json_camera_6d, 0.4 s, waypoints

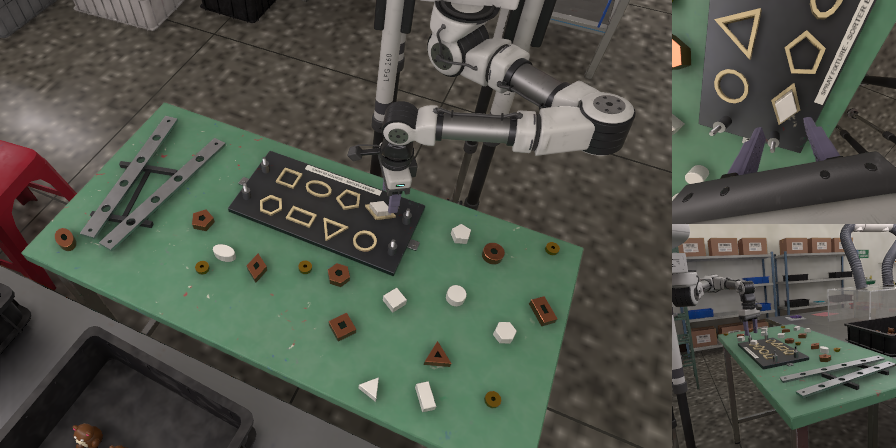R 122 -61 1203, -1 58 81, -13 -81 58, 55. Base. Camera 1023, 0 -58 -81
{"arm": {"position": [0.122, -0.061, 1.203], "rotation": [-0.991, 0.104, -0.081, -0.131, -0.807, 0.575], "gripper": 0.055}, "base": [0.000, 0.000, 0.000]}

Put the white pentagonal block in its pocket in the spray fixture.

{"arm": {"position": [0.216, -0.046, 1.170], "rotation": [-1.000, 0.017, -0.012, -0.021, -0.813, 0.582], "gripper": 0.055}, "base": [0.000, 0.000, 0.000]}
